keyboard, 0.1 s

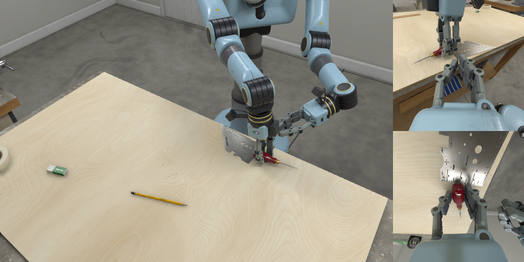R 165 712 620, 14 99 -9, 51 1 86, 28. L 228 683 694, -89 28 -36, -38 -1 93, 3. Camera 738, -3 69 72, 100 5 0

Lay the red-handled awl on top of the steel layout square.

R> a1 r9 w2 x7 L> z4
